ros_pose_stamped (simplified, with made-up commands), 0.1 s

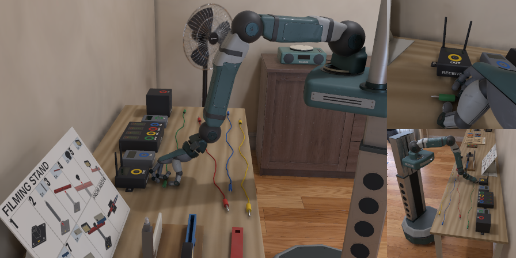R 523 400 -3, -2 53 -85, 100 4 0, 18, tips 17 23 106, 17 70 107, 6 43 74. Base. Camera -105 1453 698, 41 -83 -38, -90 -44 1
pose: {position: {x: 0.5228, y: 0.4000, z: -0.0031}, orientation: {x: -0.666, y: -0.693, z: -0.191, w: 0.200}}
gripper: {position: 0.0181}
thumb: {thumb_x: 0.0169, thumb_y: 0.0234, thumb_z: 0.1059}
index: {index_x: 0.0171, index_y: 0.0696, index_z: 0.1073}
middle: {middle_x: 0.0061, middle_y: 0.0434, middle_z: 0.0744}
base: {forward: 0.0000, left: 0.0000, turn_left: 0.000}

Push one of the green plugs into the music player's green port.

pose: {position: {x: 0.5228, y: 0.4001, z: -0.0032}, orientation: {x: -0.666, y: -0.693, z: -0.190, w: 0.200}}
thumb: {thumb_x: 0.0163, thumb_y: 0.0225, thumb_z: 0.1063}
index: {index_x: 0.0169, index_y: 0.0696, index_z: 0.1078}
middle: {middle_x: 0.0061, middle_y: 0.0434, middle_z: 0.0751}
